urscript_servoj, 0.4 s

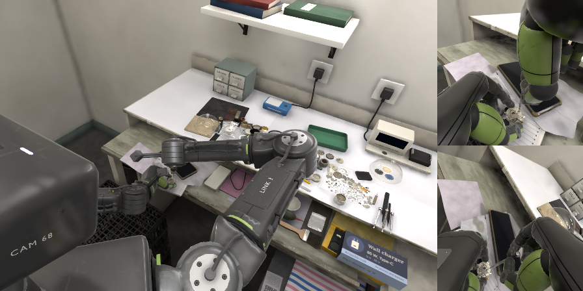R joints 102 53 -114 120 44 -68 87, 505 -220 891, 10 -4 -99, 99 -12 10, 0, tips 18 38 106, 19 53 108, 7 45 63, -11 43 56, -22 42 51. L joints 71 -1 -101 88 10 -66 142, 498 -205 835, 26 -65 -72, -96 -27 -10, 13, tips 15 -26 124, 16 -65 126, 6 -44 71, -10 -41 63, -22 -39 58. Torso joints 364. Camera -110 -171 1544, 71 -23 -67, -25 -97 7
servoj([1.7817, 0.9192, -1.9885, 2.0876, 0.7695, -1.1841, 1.5242]) # right
rq_move(255) # right
set_thumb([0.018, 0.038, 0.106]) # right
set_index([0.019, 0.053, 0.108]) # right
set_middle([0.007, 0.045, 0.063]) # right
set_ring([-0.011, 0.043, 0.056]) # right
set_little([-0.022, 0.042, 0.051]) # right
servoj([1.2477, -0.0211, -1.7672, 1.5340, 0.1830, -1.1476, 2.4808]) # left
rq_move(219) # left
set_thumb([0.015, -0.026, 0.124]) # left
set_index([0.016, -0.065, 0.126]) # left
set_middle([0.006, -0.044, 0.071]) # left
set_ring([-0.010, -0.041, 0.063]) # left
set_little([-0.022, -0.039, 0.058]) # left
set_torso([0.364])

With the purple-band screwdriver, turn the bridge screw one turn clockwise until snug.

servoj([1.7939, 0.8770, -1.9982, 2.0820, 0.7878, -1.2703, 1.6263]) # right
set_thumb([0.019, 0.042, 0.104]) # right
set_index([0.020, 0.049, 0.106]) # right
servoj([1.2500, -0.0211, -1.7657, 1.5361, 0.1854, -1.1497, 2.4793]) # left
rq_move(229) # left
set_thumb([0.015, -0.028, 0.124]) # left
set_index([0.016, -0.063, 0.125]) # left
set_little([-0.021, -0.039, 0.058]) # left
set_torso([0.362])
